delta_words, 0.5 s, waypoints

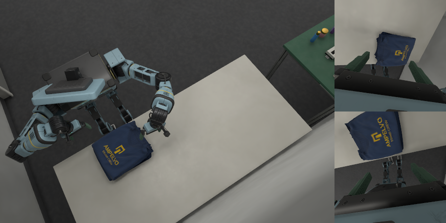R -566 1251 359, 13 99 8, -85 15 -50, 110. L -163 1255 348, -32 93 -20, -79 -38 -48, 110. Base. Camera 1623, -5 93 36, 100 5 0

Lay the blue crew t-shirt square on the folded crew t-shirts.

done
